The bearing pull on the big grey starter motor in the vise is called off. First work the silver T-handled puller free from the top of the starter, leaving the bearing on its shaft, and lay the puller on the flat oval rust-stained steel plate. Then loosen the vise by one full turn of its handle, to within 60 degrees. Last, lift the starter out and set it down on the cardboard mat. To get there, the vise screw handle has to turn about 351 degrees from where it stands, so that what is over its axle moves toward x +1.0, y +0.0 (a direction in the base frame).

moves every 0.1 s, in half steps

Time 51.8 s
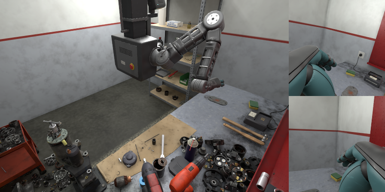C534 R608627465525572564590458512096t515488623i521606624m504606625r487607622e595535477 L576631606534561428406529480096t515512623i521394624m504394625r487393622e464655613

hold
B500501498
B500502493
B500504486
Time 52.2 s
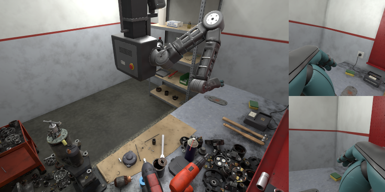C534 R607627464526572564590458511096t515488623i521606624m504606625r487607622e595535476 L577630605533561428406529482096t515512623i521394624m504394625r487393622e464655613

B500507478
B500510471
B500513464
B499515458
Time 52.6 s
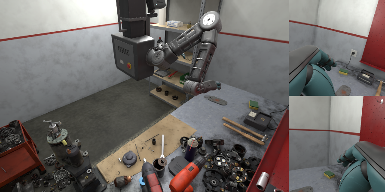C534 R599627457532572561591458503096t515488623i521606624m504606625r487607622e588535470 L581630600526561425405529490096t515512623i521394624m504394625r487393622e469655618

B498517451
B497520445
B497523440
B495525435
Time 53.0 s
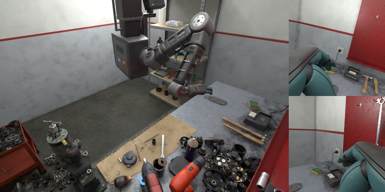C534 R580627444541572555590458488096t515488623i521606624m504606625r487607622e573535460 L586631589514561422404529506096t515512623i521394624m504394625r487393622e478655624

B493527430
B491529425
B489531422
B487532419
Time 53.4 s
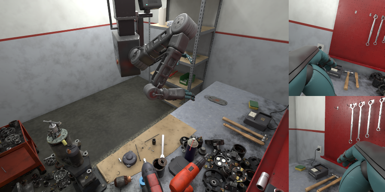C534 R551627433553572545585458468096t515488623i521606624m504606625r487607622e548535450 L588630572496561420408529526096t515512623i521394624m504394625r487393622e490655630

B484533416
B481533414
B479532413
B477531412
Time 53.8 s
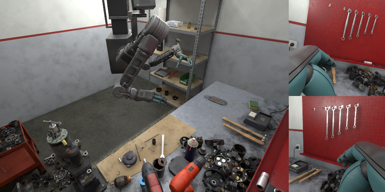C534 R511627427562572531574458448096t515488623i521606624m504606625r487607622e513535444 L581631553476561424417529549096t515512623i521394624m504394625r487393622e502655633

B475530412
B473528413
B472526414
B471523415
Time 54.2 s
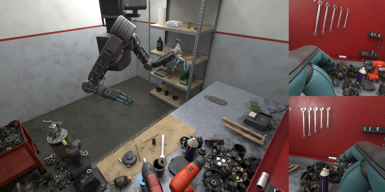C534 R467627428568572514559458431096t515488623i521606624m504606625r487607622e474535445 L567631533458561432432529568096t515512623i521394624m504394625r487393622e511655631

B471520418
B472517421
B473515424
B474512428
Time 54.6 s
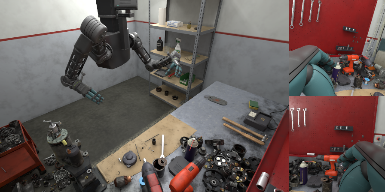C534 R427627437569572498542458420096t515488623i521606624m504606625r487607622e437535452 L548630515444561444449529581096t515512623i521394624m504394625r487393622e515655624

B475509433
B477507438
B480506444
B482505450
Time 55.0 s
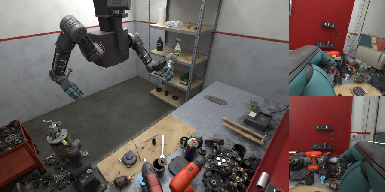C534 R399627446568572487529458414096t515488623i521606624m504606625r487607622e408535461 L531631505436561453463529588096t515512623i521394624m504394625r487393622e517655616

B485503456
B487502462
B490501469
B492501476
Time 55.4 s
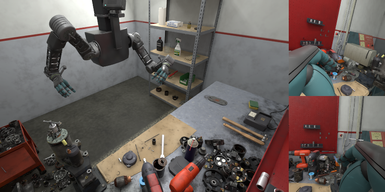C534 R379627455566572479518458411096t515488623i521606624m504606625r487607622e391535468 L517631497430561461474529592096t515512623i521394624m504394625r487393622e516655610

B495501483
B497500491
hold
hold
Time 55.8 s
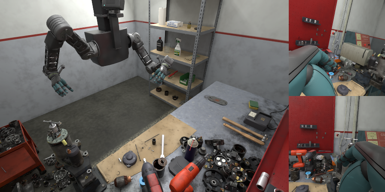C534 R375627457565572478516458411096t515488623i521606624m504606625r487607622e386535471 L514631496430560463476529593096t515512623i521394624m504394625r487393622e516655608

hold
hold
hold
R500502500 L500502500
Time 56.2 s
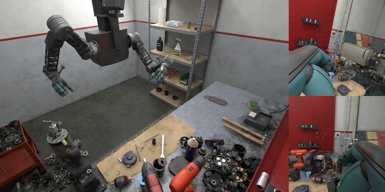C534 R375627457565572478516458411096t515488623i521606624m504606625r487607622e386535471 L515631496430561463476529593096t515512623i521394624m504394625r487393622e516655609

R500510500e500510500 L500510500e500510500
R500522500e500522500 L500522500e500522500
R500534500e502534501 L500534500e500536500
R500544500e498542499 L500544500e500542500
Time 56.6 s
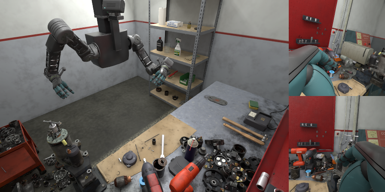C534 R375633457565572478516458411096t515488623i521606624m504606625r487607622e386539470 L515636496430561463476529593096t515512623i521394624m504394625r487393622e516659609

R500554500e493550496 L500554500e497546503
R500552500e493548496 L500552500e497546503
R500546500e498544499 L500546500e499544502
R500542500e502542501 L500542500e500544500
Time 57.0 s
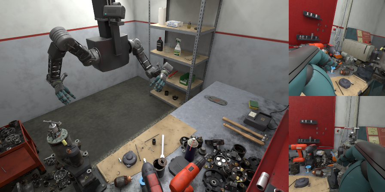C534 R375643457565572478516458411096t515488623i521606624m504606625r487607622e385549470 L515647496430560463476529593096t515512623i521394624m504394625r487393622e516669609

R500542500e502544501 L500542500e500544500
R500544500e500544500 L500542500e500544500
R500544500e500544500 L500544500e500544500
R500544500e500544500 L500544500e500544500
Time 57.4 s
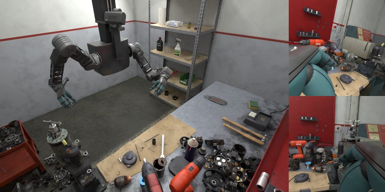C534 R375653457565572478516458411096t515488623i521606624m504606625r487607622e385558470 L515656496430561463476529593096t515512623i521394624m504394625r487393622e516678609

R500542500e500542500 L500544500e500544500
R500542500e500542500 L500542500e500542500
R500540500e502540501 L500540500e500542500
R500540500e502542501 L500540500e500542500
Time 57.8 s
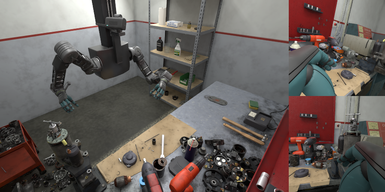C534 R375660457565572478516458411096t515488623i521606624m504606625r487607622e385567470 L515664496430560463476529593096t515512623i521394624m504394625r487393622e516687609

R500542500e500542500 L500542500e500542500
R500542500e500542500 L500540500e502542501
R500538500e503540503 L500538500e502542499
R500532500e509536505 L500532500e504540495
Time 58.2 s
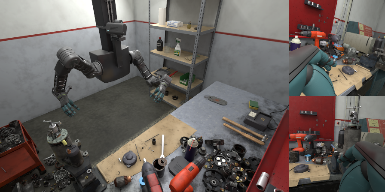C534 R375670457565572478516458411096t515488623i521606624m504606625r487607622e385576470 L515673496430561463476529593096t515512623i521394624m504394625r487393622e516696609

R500522500e509526505 L500522500e503530497
hold
hold
hold
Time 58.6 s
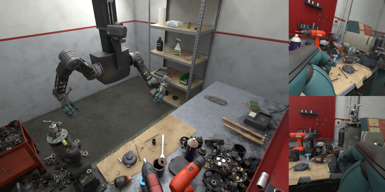C534 R375671457565572478516458411096t515488623i521606624m504606625r487607622e386579471 L515674496430561463476529593096t515512623i521394624m504394625r487393622e516700608

hold
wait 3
R498500499
R494500500501502502500
R490500499
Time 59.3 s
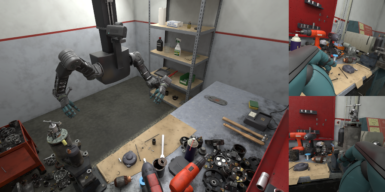C534 R375672457565573478516458411096t515488623i521606624m504606625r487607622e386579471 L515675496430561463476529593096t515512623i521394624m504394625r487393622e516700609

R488498497503504503500e511504497
R487496496503506503500e518506497
R483496495505506506500e520504497
R480496496504506507500e517504499
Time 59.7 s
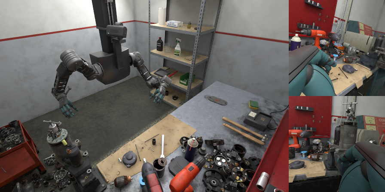C534 R372671456562575477514461409096t515488623i521606624m504606625r487607622e389580470 L515675496430561463476529593096t515512623i521394624m504394625r487393622e516700609

R477492493504508507500e520504497
R475490493504510507500e522506496
R471488492504510509500e524508496
R469486491504510509500e526508497
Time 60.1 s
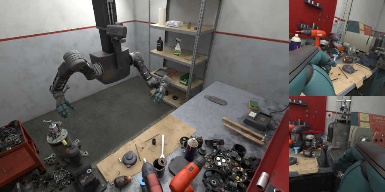C534 R366669455556579476510464407096t515488623i521606624m504606625r487607622e394581470 L515675496430561463476529593096t515512623i521394624m504394625r487393622e516700609

R469484491505510510500e530510496
R467480491505512512500e532512497
R468476489503514511500e535514495
R467472486503514511500e537516496
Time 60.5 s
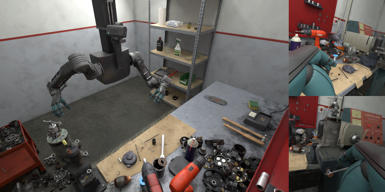C534 R359665453548584474505468405096t515488623i521606624m504606625r487607622e400583469 L515675496430561463476529593096t515512623i521394624m504394625r487393622e516700609

R467468484502514513500e540516499
R470464483502514513500e542520500
R472458482501514513500e544522498
R475454478498514514500e544526498
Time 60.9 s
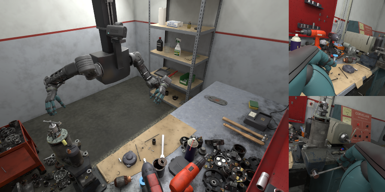C534 R352658449537588471498470405096t515488623i521606624m504606625r487607622e409587468 L515675496430561463476529593096t515512623i521394624m504394625r487393622e516700609

R478450477496514513500e546528499
R482444474496514513500e547530503
R489440474494514513500e551534504
R496436472492512512500e553538503
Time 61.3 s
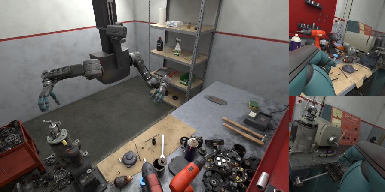C534 R348646443525590465491466406096t515488623i521606624m504606625r487607622e419594469 L514675496430561463476529593096t515512623i521394624m504394625r487393622e516700609

R504434470492510514500e548542506
R511430468490510514500e552544509
R518430468490508514500e552548509
R524432467489506516500e547552509
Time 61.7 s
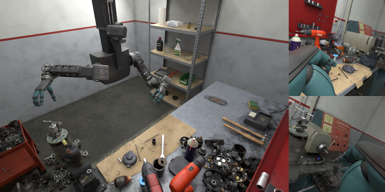C534 R349634438515590459488460409096t515488623i521606624m504606625r487607622e430603470 L515675496430561463476529593096t515512623i521394624m504394625r487393622e516700609

R528436468489504518500e543556508
R532440470490504520500e539560509
R529446473491504523500e533560507
R524450474494506527500e526566505
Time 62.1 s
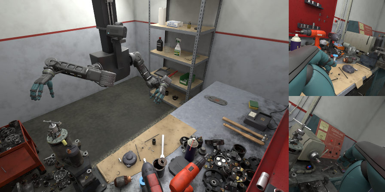C534 R355619430499588452492452413096t515488623i521606624m504606625r487607622e438615472 L515675496430561463476529593096t515512623i521394624m504394625r487393622e516700609

R517456478496506534500e516570501
R507460481500508542500e509570498
R496462486503510549500e500570494
R486462490507514556500e490574491
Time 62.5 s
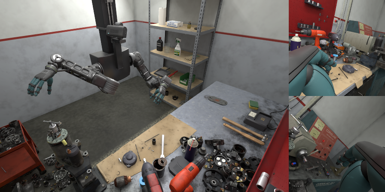C534 R356610426471583453501451413096t515488623i521606624m504606625r487607622e440630472 L515675496430561463476529593096t515512623i521394624m504394625r487393622e516700608

R479460494508516565500e479580488 L500500500
R473454499512518572500e469582485
R474448503515520577500e459582484
R482436505518522582500
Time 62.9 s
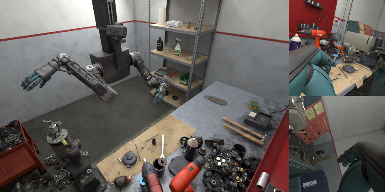C534 R349600426429561465512462408096t515488623i521606624m504606625r487607622e434646469 L515675496430561463476529593096t515512623i521394624m504394625r487393622e516700609

R496430505521522587500
R513424504521524592500
R533420501523524594500
R553418497522526596500e427576500
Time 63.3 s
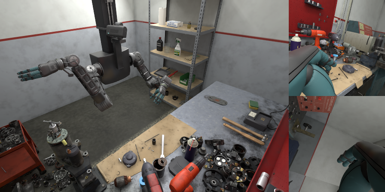C534 R350582428401507486513486402096t515488623i521606624m504606625r487607622e423662468 L515675496430561463476529593096t515512623i521394624m504394625r487393622e516700609

R577418491524528598500e417570499
R606422480522532604500e406562500
R628430468517534607500e398552500
R637446456512534603500e390534498
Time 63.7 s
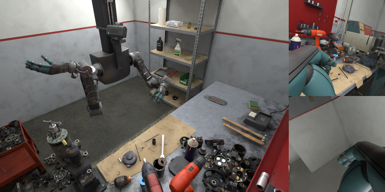C534 R371563425421439503494504400096t515488623i521606624m504606625r487607622e404675467 L515675496430561463476529593096t515512623i521394624m504394625r487393622e516700609

R634464447505532597500e390514493
R625482436501528590500e392498492
R610500428501526584500e396484491
R596514421502528580500e399470490
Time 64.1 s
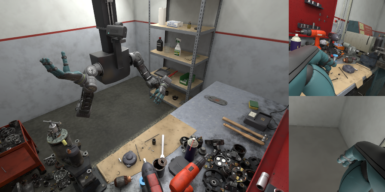C534 R400557413477403512472495404096t515488623i521606624m504606625r487607622e382675465 L515675496430561463476529593096t515512623i521394624m504394625r487393622e516700609

R581528415504536580500e402462493
R563538412505552585500e406454496
R544544419499578591500
R527540437489602588500
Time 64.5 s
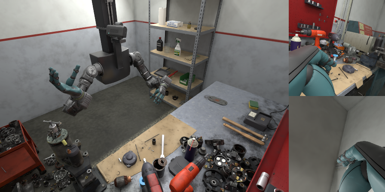C534 R417564395541409506447471420096t515488623i521606624m504606625r487607622e363666464 L515675496430561463476529593096t515512623i521394624m504394625r487393622e516700609

R511528462478608577500
R504516480470604562500e458464502
R498506493463600550500e468468501
R497502497459596542500
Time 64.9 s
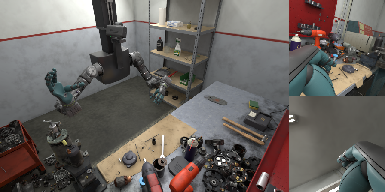C534 R420569388572435475431430481096t515488623i521606624m504606625r487607622e354659465 L515675496430560463476529593096t515512623i521394624m504394625r487393622e516700609

R496500501456594537500e480480503
R494500505455592535500
R492498506451592532500e480480503
R491498508450590529500e482480503
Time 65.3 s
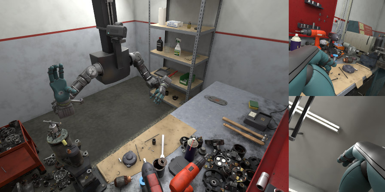C534 R418570388561440448461420546096t515488623i521606624m504606625r487607622e350655465 L515675496430560463476529593096t515512623i521394624m504394625r487393622e516700609

R491498510447590526500e482480503
R490498512443588523500e484482504
R492500512441586523500e485480502
R492498514438584520500e487480502
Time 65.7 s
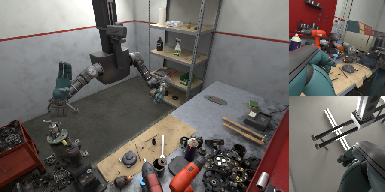C534 R415569390536426443517445582096t515488623i521606624m504606625r487607622e347651466 L515675496430561463476529593096t515512623i521394624m504394625r487393622e516700609

R493502519434580519500e484476504
R494502521432578518500e484476504
R495506524431574515500e486482504
R497508526427570514500e486480504
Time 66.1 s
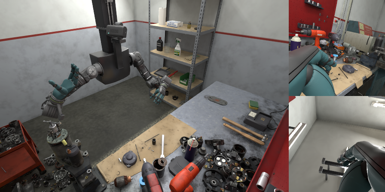C534 R413569395520407468567490573096t515488623i521606624m504606625r487607622e344646466 L515675496430560463476529593096t515512623i521394624m504394625r487393622e516700609

R498514529423566513500e486478504
R498518529419562512500e489478503
R499522531418556512500e488480505
R504528530416552511500e488478505
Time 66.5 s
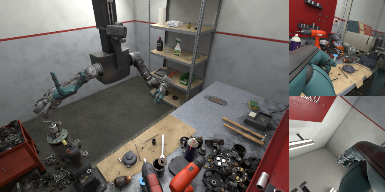C534 R413572403524404514591528530096t515488623i521606624m504606625r487607622e341642467 L515675496430560463476529593096t515512623i521394624m504394625r487393622e516700609

R506534531413546512500e488474505
R510542532413540514500e485472508
R513550533411534518500e483464508
R523564536409528528500e479452515
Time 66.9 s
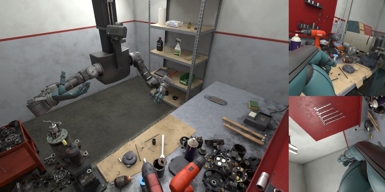C534 R416580411541426553591540485096t515488623i521606624m504606625r487607622e338636469 L515675496430561463476529593096t515512623i521394624m504394625r487393622e516700609

R533572537419520541500e473438521
R536574533451514548500e468432526
R530568525485514544500e468436532
R516562517508518538500e466446538
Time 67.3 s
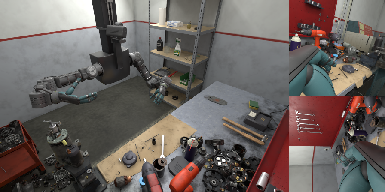C534 R424598419566473570571551452096t515488623i521606624m504606625r487607622e332623474 L515675496430560463476529593096t515512623i521394624m504394625r487393622e516700609

R505566512519522535500e464452546
R490570507522524531500e465458548
R476576505526528526500e464464554
R463578504531532523500e461470562
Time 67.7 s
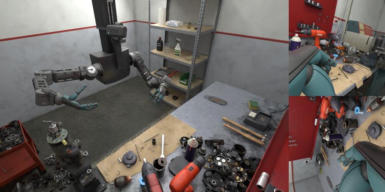C534 R423613420582481554549572451096t515488623i521606624m504606625r487607622e324614484 L515675496430560463476529593096t515512623i521394624m504394625r487393622e516700609

R452574501539538517500e462474566
R443566490552552509500e462478572
R441538473563562497500e467482570
R448506458567566484500e478482556
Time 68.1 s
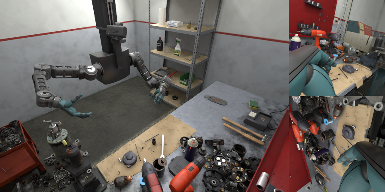C534 R414625417595476520530588464096t515488623i521606624m504606625r487607622e316610499 L515675496430560463476529593096t515512623i521394624m504394625r487393622e516700609

R457480448565562475500e489480538
R462466445563558468500e494482527
R464458444562552464500e498482520
R463456448560550459500e499482516
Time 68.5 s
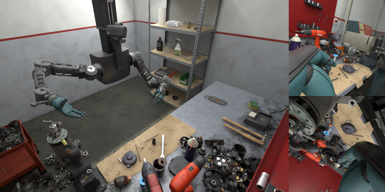C534 R404619403582461459542591497096t515488623i521606624m504606625r487607622e315606505 L515675496430561463476529593096t515512623i521394624m504394625r487393622e516700609

R462456450558548456500e502480515
R465458457557544454500e502480513
R464460460554540451500e504482509
R464462465552538448500e504482509
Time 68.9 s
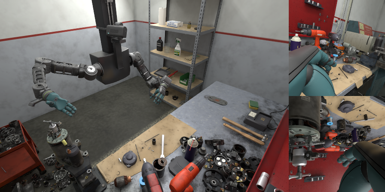C534 R395610391550464421571569513096t515488623i521606624m504606625r487607622e315602508 L515675496430561463476529593096t515512623i521394624m504394625r487393622e516700609

R465464469550538448500e504484509
R468468474548536447500
R469472478545534444500
R471474483544532442500
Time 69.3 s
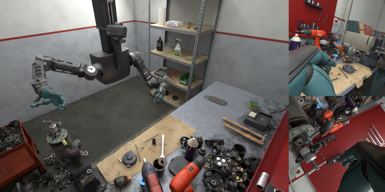C534 R387605386520480404592538511096t515488623i521606624m504606625r487607622e316598510 L515675496430561463476529593096t515512623i521394624m504394625r487393622e516700609

R474476488542530441500
R476478491539528443500
R477480491538526442500
R481482494536526442500
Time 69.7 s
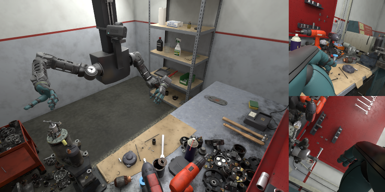C534 R381601383496507400600495496096t515488623i521606624m504606625r487607622e318594511 L515675496430561463476529593096t515512623i521394624m504394625r487393622e516700609

R484482497533526443500e507486506
R485482500531524442500
R487482501529524442500
R491484504529524444500e507484506
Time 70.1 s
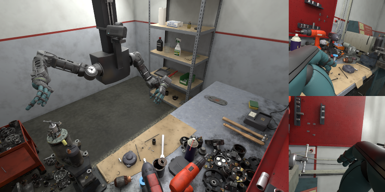C534 R377598383488538408584455470096t515488623i521606624m504606625r487607622e319592513 L515675496430561463476529593096t515512623i521394624m504394625r487393622e516700609

R493486504526522445500e509482507
R494486505524522445500e507484506
R494488505522522446500e507488506
R496486507519522447500e507488506
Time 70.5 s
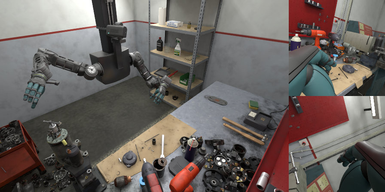C534 R376596384492556418559436451096t515488623i521606624m504606625r487607622e320588514 L515675496430561463476529593096t515512623i521394624m504394625r487393622e516700609

R496488505519522449500e507488504
R498488506518522451500e507486504
R498490506516520451500e507488504
R500488508514520452500e507488506
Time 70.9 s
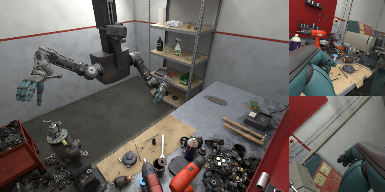C534 R376594386505569428520428433096t515488623i521606624m504606625r487607622e322585515 L515675496430561463476529593096t515512623i521394624m504394625r487393622e516700609

R500490508513520456500e507488504
R500490508514520458500e507488504
R500490508512520458500e508490502
R500492508512520460500e508490502
